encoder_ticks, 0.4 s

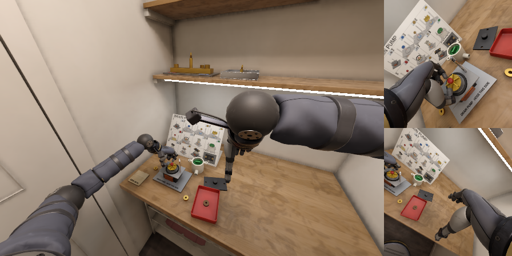R joints 116 15 -84 111 81 -96 95, 440 35 383, 0 0 -100, 100 0 0, 96, tips 15 -12 123, 21 106 124, 4 106 125, -13 107 122, -28 104 102. L joints 38 54 -30 88 67 -65 -9, 596 361 121, 0 0 -100, -91 41 0, 16, tips 18 -26 107, 17 -70 110, 6 -44 74, -10 -41 66, -21 -39 60. Torso joints 773. Base. Camera 134 35 653, 81 33 -48, 38 -93 0
3368,2215,1088,3310,2970,952,3131,96,15,-12,123,21,106,124,4,106,125,-13,107,122,-28,104,102,2480,2662,1702,3052,2810,1313,1946,16,18,-26,107,17,-70,110,6,-44,74,-10,-41,66,-21,-39,60,773,0,0,2048

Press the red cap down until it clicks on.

3368,2215,1088,3311,2970,951,3133,96,15,-12,123,21,106,124,4,106,125,-13,107,122,-28,104,102,2486,2634,1690,3017,2795,1328,1932,15,18,-27,107,18,-68,108,6,-44,74,-10,-41,65,-21,-39,59,774,0,0,2048
